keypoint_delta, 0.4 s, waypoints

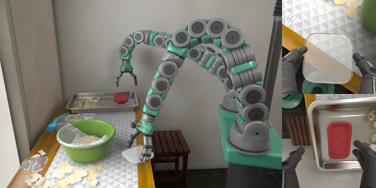R -103 495 1662, 0 100 0, -100 0 -10, 116, tips 0 -67 145, 12 65 147, -12 65 147. L -20 600 952, -32 91 -25, -55 3 84, 112, tips 0 66 146, 12 -58 148, -12 -68 146. Camera 666, 0 32 95, 100 0 0

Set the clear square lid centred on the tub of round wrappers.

R500500500505500501496500500t500500500i500500500m500500500 L500495500507500488493501511t500497501i500498500m500506501
